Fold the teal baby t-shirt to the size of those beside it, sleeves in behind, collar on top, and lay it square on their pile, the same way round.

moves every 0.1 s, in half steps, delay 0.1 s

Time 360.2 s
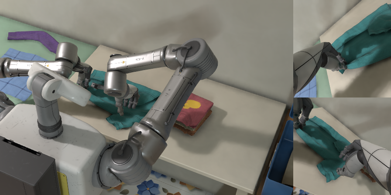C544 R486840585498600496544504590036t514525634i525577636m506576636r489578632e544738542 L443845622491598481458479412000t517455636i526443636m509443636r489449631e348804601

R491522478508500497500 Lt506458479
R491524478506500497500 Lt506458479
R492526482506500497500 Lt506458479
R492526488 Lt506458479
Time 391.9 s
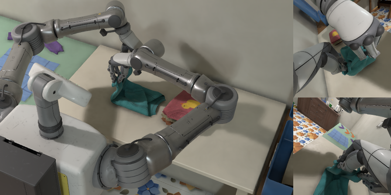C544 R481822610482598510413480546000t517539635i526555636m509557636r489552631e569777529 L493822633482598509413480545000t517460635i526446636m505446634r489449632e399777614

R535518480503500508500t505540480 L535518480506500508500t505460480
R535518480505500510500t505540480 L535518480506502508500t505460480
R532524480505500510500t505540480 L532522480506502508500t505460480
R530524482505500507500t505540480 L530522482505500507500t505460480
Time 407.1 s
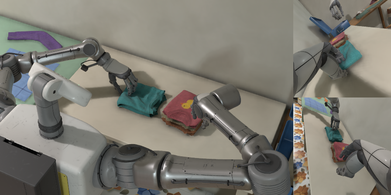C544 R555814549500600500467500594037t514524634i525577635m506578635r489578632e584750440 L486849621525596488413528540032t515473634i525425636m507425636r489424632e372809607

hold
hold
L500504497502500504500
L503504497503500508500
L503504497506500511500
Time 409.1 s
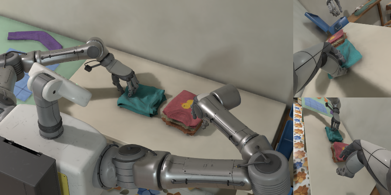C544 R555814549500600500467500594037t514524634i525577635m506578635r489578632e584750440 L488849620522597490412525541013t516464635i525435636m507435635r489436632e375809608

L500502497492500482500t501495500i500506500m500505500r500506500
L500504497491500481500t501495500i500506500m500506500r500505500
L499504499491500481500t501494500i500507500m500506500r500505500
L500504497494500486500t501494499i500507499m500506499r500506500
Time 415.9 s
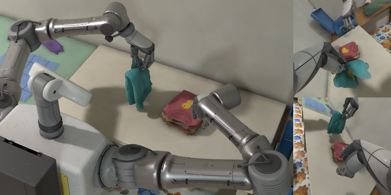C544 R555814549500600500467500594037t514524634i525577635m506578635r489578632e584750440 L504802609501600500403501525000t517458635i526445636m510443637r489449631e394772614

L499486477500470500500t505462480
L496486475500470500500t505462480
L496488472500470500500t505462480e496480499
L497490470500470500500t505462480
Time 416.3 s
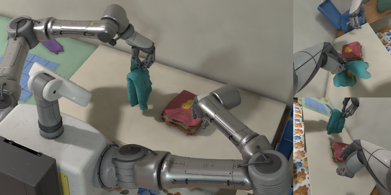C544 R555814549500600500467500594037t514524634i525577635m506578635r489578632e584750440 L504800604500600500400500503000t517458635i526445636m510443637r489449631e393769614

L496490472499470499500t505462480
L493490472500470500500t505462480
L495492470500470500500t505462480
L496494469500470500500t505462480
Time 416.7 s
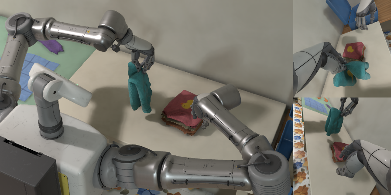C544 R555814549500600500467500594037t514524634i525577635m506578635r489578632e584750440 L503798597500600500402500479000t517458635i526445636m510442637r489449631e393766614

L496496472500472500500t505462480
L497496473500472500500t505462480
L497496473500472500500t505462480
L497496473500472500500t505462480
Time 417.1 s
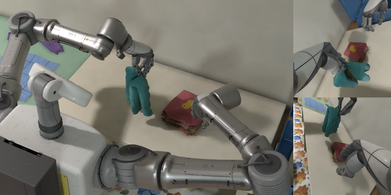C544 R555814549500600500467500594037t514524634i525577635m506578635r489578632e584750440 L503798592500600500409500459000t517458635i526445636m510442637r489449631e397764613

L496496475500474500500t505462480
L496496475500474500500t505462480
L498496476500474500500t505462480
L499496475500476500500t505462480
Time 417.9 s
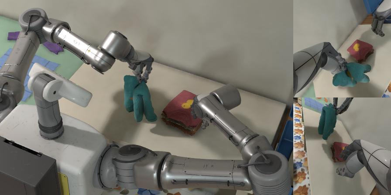C544 R555814549500600500467500594037t514524634i525577635m506578635r489578632e584750440 L503797583500600500428500430000t517458635i526445636m510442637r489449631e408760611

L495498482500482500500t505462480
L498496482500484500500t505462480
L499498483500484500500t505462480
L498498485500484500500t505462480
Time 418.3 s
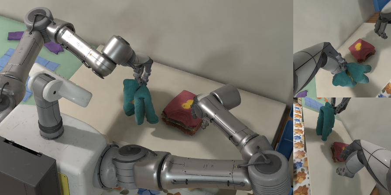C544 R555814549500600500467500594037t514524634i525577635m506578635r489578632e584750440 L503797579500600500437500422000t517458635i526445636m510442637r489449631e413758610

L497498486500488500500t505462480
L497498489500490500500t505462480
L497498492500492500500t505462480
Lt505462480
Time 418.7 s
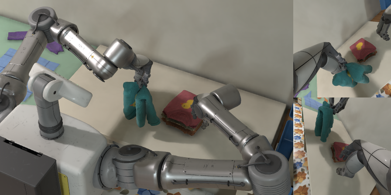C544 R555814549500600500467500594037t514524634i525577635m506578635r489578632e584750440 L503797577501600500443500418000t517458635i526445636m510442637r489449631e416757609

Lt505462480
Lt505462480
Lt505462480
Lt505462480
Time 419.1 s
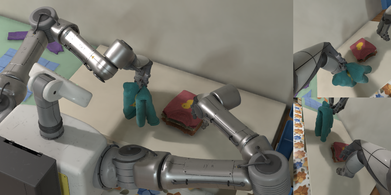C544 R555814549500600500467500594037t514524634i525577635m506578635r489578632e584750440 L503797577500600500443500418000t517458635i526445636m510442637r489449631e416757609

Lt505462480
Lt505462480
Lt505462480
Lt505462480
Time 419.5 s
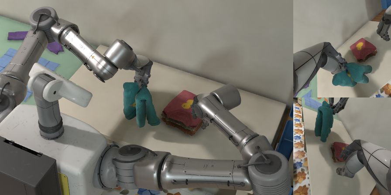C544 R555814549500600500467500594037t514524634i525577635m506578635r489578632e584750440 L503797577500600500443500418000t517458635i526445636m510442637r489449631e416757609

Lt505462480
Lt505462480
Lt505462480
Lt505462480
Lt505462480
Lt505462480
Lt505462480 B501495500
Lt505462480 B502484500
Lt505462480 B504469500
Lt505462480 B505456500
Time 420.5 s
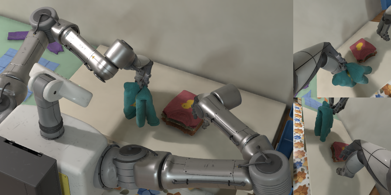C544 R560813547500600499467501594037t514524634i525577635m506578635r489578632e589750438 L508797576501600500443500418000t517458635i526445636m510442637r489449631e422757607

Lt505462480 B506449500
R504500496 Lt505462480 B506450500
Lt505462480 B506457500
Lt505462480 B504470500
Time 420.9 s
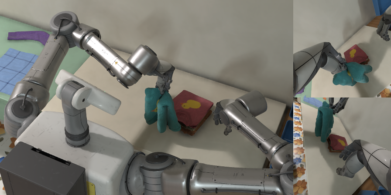C544 R581814540499600500467500594037t514524634i525577635m506578635r489578632e609750432 L530797568500600500443500418000t517458635i526445636m510442637r489449631e441757600

Lt505462480 B502486500
Lt505462480
Lt505462480
Lt505462480
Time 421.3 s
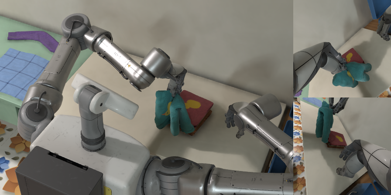C544 R583813539500600500467500594037t514524634i525577635m506578635r489578632e612750431 L531797568500600500443500418000t517458635i526445636m510442637r489449631e444757599

Lt505462480
Lt505462480
Lt505462480
Lt505462480
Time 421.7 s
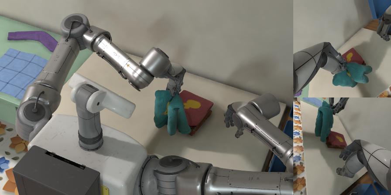C544 R584814539499600500467500594037t514524634i525577635m506578635r489578632e612750430 L532797567500600500443500418000t517458635i526445636m510442637r489449631e445757599

Lt505462480
Lt505462480
Lt505462480
Lt505462480
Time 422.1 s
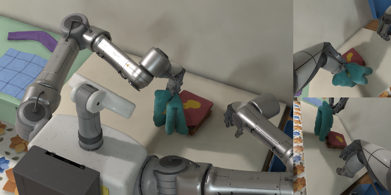C544 R584814539500600500467500594037t514524634i525577635m506578635r489578632e612750431 L532797568500600500443500418000t517458635i526445636m510442637r489449631e445757599

Lt505462480
Lt505462480
Lt505462480
Lt505462480
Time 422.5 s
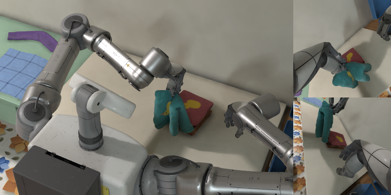C544 R584814539500600500467500594037t514524634i525577635m506578635r489578632e612750431 L532797568500600500443500418000t517458635i526445636m510442637r489449631e445757599

Lt505462480
Lt505462480
Lt505462480
Lt505462480
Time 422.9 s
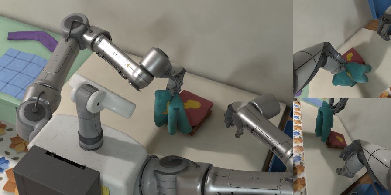C544 R584814539500600500467500594037t514524634i525577635m506578635r489578632e612750431 L532797568500600500443500418000t517458635i526445636m510442637r489449631e445757599

Lt505462480
Lt505462480
Lt505462480
Lt505462480
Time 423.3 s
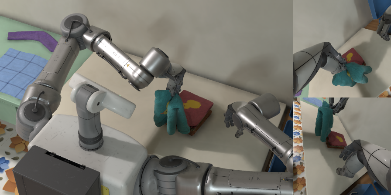C544 R584814539500600500467500594037t514524634i525577635m506578635r489578632e612750431 L532797568500600500443500418000t517458635i526445636m510442637r489449631e445757599

Lt505462480
Lt505462480
Lt505462480
Lt505462480
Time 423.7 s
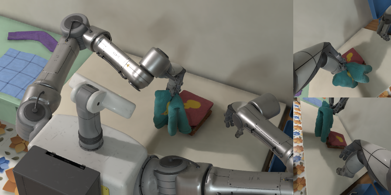C544 R584814539500600500467500594037t514524634i525577635m506578635r489578632e612750431 L532797568500600500443500418000t517458635i526445636m510442637r489449631e445757599

Lt505462480
Lt505462480
Lt505462480
Lt505462480
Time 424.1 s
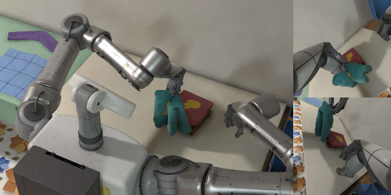C544 R584814539500600500467500594037t514524634i525577635m506578635r489578632e612750431 L532797568500600500443500418000t517458635i526445636m510442637r489449631e445757599

Lt505462480
L500498503t505462480
L503500508t505462480
L506502511499500501500t505462480
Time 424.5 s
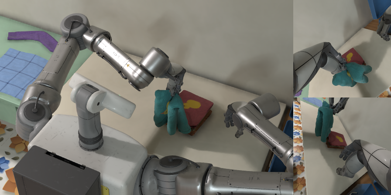C544 R584814539500600500467500594037t514524634i525577635m506578635r489578632e612750431 L532797568500600500443500418000t517458635i526445636m510442637r489449631e445757599

L508502512497500503500t505462480
L509502514496498502500t505462480
L511504518t505462480
L512506519499498501500t505462480
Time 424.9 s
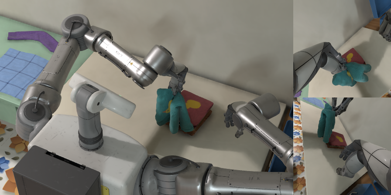C544 R584814539500600500467500594037t514524634i525577635m506578635r489578632e612750431 L535798572499600498443497418000t517458635i526445636m510442637r489449631e445758599

L512506519497500503500t505462480
L514508521496500502500t505462480
L514510524496500502500t505462480
L512512522494498503500t505462480
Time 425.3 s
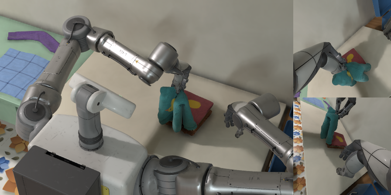C544 R584814539500600500467500594037t514524634i525577635m506578635r489578632e612750431 L538800575497600495444494418000t517458635i526445636m510442637r489449631e446760599

L512514522493498505500t505462480
L514516524493500505500t505462480
L514518524494500503500t505462480
L512518522494500503500t505462480
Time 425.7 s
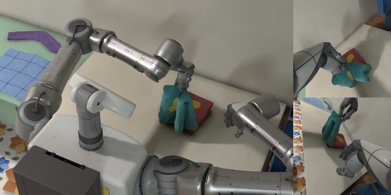C544 R584814539500600500467500594037t514524634i525577635m506578635r489578632e612750430 L541804581493599490444488418000t517458635i526445636m510442637r489449631e448763599

L511518521493500505500t505462480
L512516519493500505500t505462480
L512516519493500505500t505462480
L512516519494500503500t505462480
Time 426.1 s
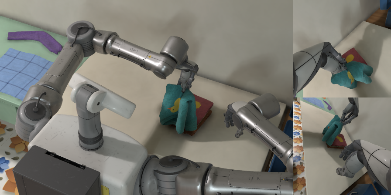C544 R584814539500600500467500594037t514524634i525577635m506578635r489578632e612750430 L544808585490598485445482419000t517458635i526445636m510442637r489449631e450765599

L509516519494500503500t505462480
L508514518494500503500t505462480
L509514517494500503500t505462480
L509512514494500503500t505462480
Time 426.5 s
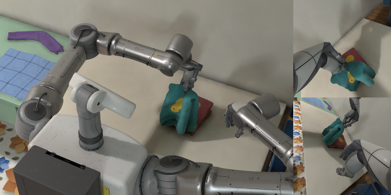C544 R584814539500600500467500594037t514524634i525577635m506578635r489578632e612750430 L546811589487597481445477420000t517458635i526445636m510442637r489449631e452767598

L506510511496500502500t505462480
L505508510496500502500t505462480
L503506508t505462480
L500504506t505462480
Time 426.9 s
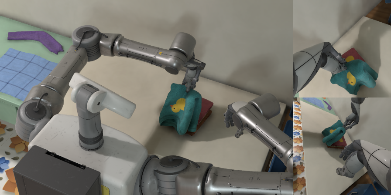C544 R584814539500600500467500594037t514524634i525577635m506578635r489578632e612750430 L548814591485596477446473421000t517458635i526445636m510442637r489449631e453769598

Lt505462480
Lt505462480
Lt505462480
Lt505462480
Lt505462480
Lt505462480
Lt505462480
Lt505462480
Lt505462480
Lt505462480
Lt505462480
Lt505462480
Lt505462480
Lt505462480
Lt505462480
Lt505462480
Lt505462480
Lt505462480
Lt505462480
Lt505462480
Lt505462480
Lt505462480
Lt505462480
Lt505462480
Lt505462480
Lt505462480
Lt505462480
Lt505462480
Lt505462480
Lt505462480
Lt505462480
Lt505462480
Lt505462480
Lt505462480
Lt505462480
Lt505462480
Lt505462480
Lt505462480
Lt505462480
Lt505462480
Lt505462480
Lt505462480
Lt505462480
Lt505462480
Lt505462480
Lt505462480
Lt505462480
Lt505462480
Lt505462480
Lt505462480
Lt505462480
L499498499499500501500t505462480
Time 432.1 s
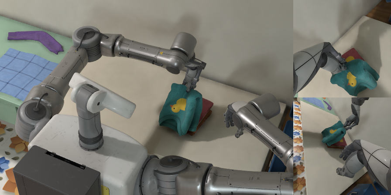C544 R584814539500600500467500594037t514524634i525577635m506578635r489578632e612750430 L549814592485596477446473421000t517458635i526445636m510442637r489449631e453769598

L500502503t505462480
L503506506497498503500t505462480
L503508508494500503500t505462480
L503510508494500503500t505462480
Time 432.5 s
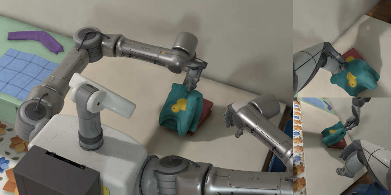C544 R584814539500600500467500594037t514524634i525577635m506578635r489578632e612750430 L549816593483595475446470421000t517458635i526445636m510442637r489449631e455769597

L503512511494500503500t505462480
L505514513494500503500t505462480
L508514512493500505500t505462480
L508516512493500505500t505462480
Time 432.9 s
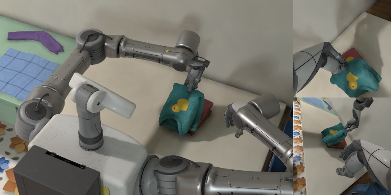C544 R584814539500600500467500594037t514524634i525577635m506578635r489578632e612750430 L551819596480593470448464423000t517458635i526445636m510442637r489449631e457771596

L508516515493500505500t505462480
L508518515493500505500t505462480
L508518515492500506500t505462480
L509520517492500506500t505462480e526504486
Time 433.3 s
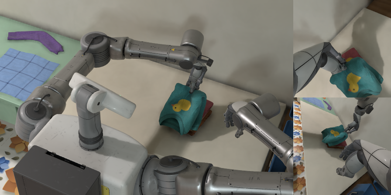C544 R584814539500600500467500594037t514524634i525577635m506578635r489578632e612750430 L553823598476591465449458425000t517458635i526445636m510442637r489449631e462773594

L509520514493500505500t505462480
L508518515493498505500t505462480
L506520514493500505500t505462480
L506518514493500505500t505462480
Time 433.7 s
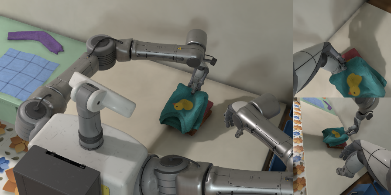C544 R584814539500600500467500594037t514524634i525577635m506578635r489578632e612750431 L555828602472587459451451428000t517458635i526445636m510442637r489449631e467774592

L508518512494500503500t505462480
L506516511494500503500t505462480
L505516510494500503500t505462480
L505516510496500504500t505462480
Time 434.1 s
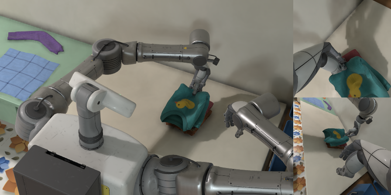C544 R584814539500600500467500594037t514524634i525577635m506578635r489578632e612750431 L557831604470584456452446430000t517458635i526445636m510442637r489449631e472776589

L503514508496500504500t505462480
L502510507497500503500t505462480
L502508504497500503500t505462480
L500506503t505462480
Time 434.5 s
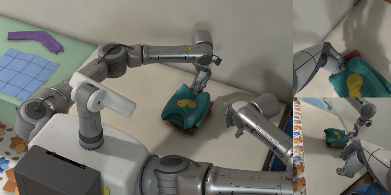C544 R584814539500600500467500594037t514524634i525577635m506578635r489578632e612750431 L558834606468582453454443432000t517458635i526445636m510442637r489449631e476777585

Lt505462480
Lt505462480
L496498499499500499500t505462480
Lt505462480
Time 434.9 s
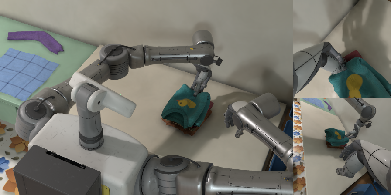C544 R584814539500600500467500594037t514524634i525577635m506578635r489578632e612750431 L558834606468582452454442433000t517458635i526445636m510442637r489449631e477778585

Lt505462480
Lt505462480
L499498501t505462480
L500498503499502501500t505462480
L500498503t505462480
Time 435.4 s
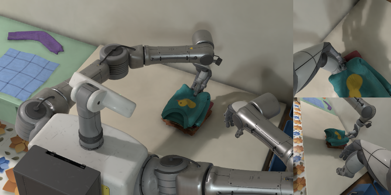C544 R584814539500600500467500594037t514524634i525577635m506578635r489578632e612750431 L559834606467582452454442433000t517458635i526445636m510442637r489449631e478778584

L500500503497504503500t505462480
L500500506497504503500t505462480
L502500507497506503500t505462480
L502500507499506501500t505462480
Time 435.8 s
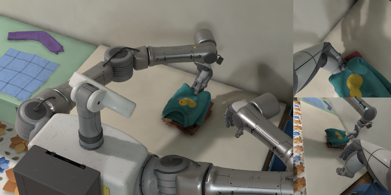C544 R584814539500600500467500594037t514524634i525577635m506578635r489578632e612750431 L559835608464580451453440435000t517458635i526445636m510442637r489449631e484777579

L500500506497504503500t505462480
L497500503497504503500t505462480
Lt505462480e550500443
L493498496t505462480
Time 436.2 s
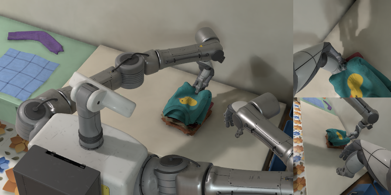C544 R584814539500600500467500594037t514524634i525577635m506578635r489578632e612750431 L561835609461578451452437438000t517458635i526445636m510442637r489449631e495776568

Lt505462480e508500488
Lt505462480e504500496
Lt505462480e504500496
Lt505462480e504500496
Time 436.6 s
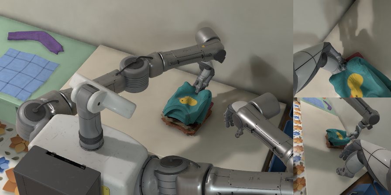C544 R584814539500600500467500594037t514524634i525577635m506578635r489578632e612750431 L560835610461578451452438438000t517458635i526445636m510442637r489449631e495776567

Lt505462480e504500496
Lt505462480e504500496
Lt505462480e504500496
Lt505462480e504500496
Lt505462480
Lt505462480
Lt505462480
Lt505462480
Lt505462480
Lt505462480
L493498496501500499500t505463481i493523489r500499500e491504513
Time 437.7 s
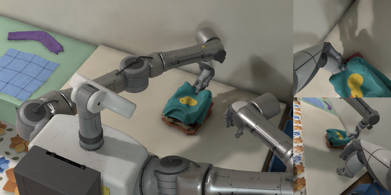C544 R584814539500600500467500594037t514524634i525577635m506578635r489578632e612750431 L560835610461578451452438438000t517458635i526445636m510442637r489449631e495777567

L497496497505500494500t502477489i496511494m496505495r500492501
L491494495509498490500t499502498i499491500m498490499r500482501
L486494495511498488500t497519500i499480500m499485499r500479501
L490494496511500488500t496523500i500479499m499481499r500479500
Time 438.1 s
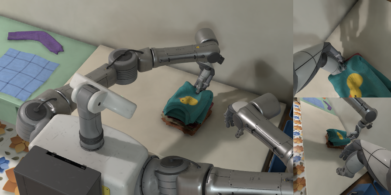C544 R583814539500600500467500594037t514524634i525577635m506578635r489578632e612750431 L560835610466584457449445434019t516466634i525431636m508431636r489430632e481778582

L500492497512500490500t497520501i500483499m499486500r500488499
L501494499514500488500t499507500i500493499m499493500
L499494501514500488500i500499500m500499500
L497494503512500490500t500498500
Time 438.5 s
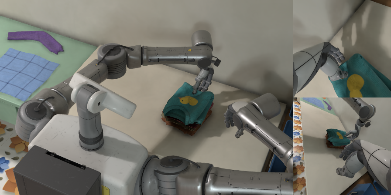C544 R584814539499600500467500594037t514524634i525577635m506578635r489578632e612750430 L561834610473590466445456429042t514478634i525421635m507421635r489421631e473779588

L499492501512500490500
L499494501512500490500
L501492501512500490500
L500492503512500490500
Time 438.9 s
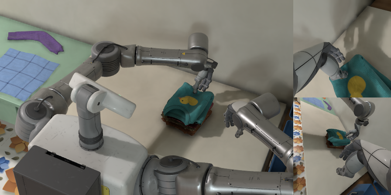C544 R584814539499600500467500594037t514524634i525577635m506578635r489578632e612750430 L562833611480594474442467425040t514477634i525421635m507421635r489421631e468779591

L499492501512500490500
L499492501511500491500
L497488500507500493500
L497486497
